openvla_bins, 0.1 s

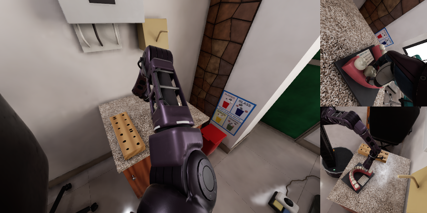R -15 26 708, 12 88 46, 86 -33 40, 15, tips 14 21 104, 13 58 105, 5 38 52, -9 35 47, -18 35 43. Base. Head -69 39. Camera 542, 0 -78 -63

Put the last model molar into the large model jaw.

128 129 129 128 128 128 0 128 126 129 128 130 129 128 128 128 128 128 128 128 128 128 128 128 128 128 128
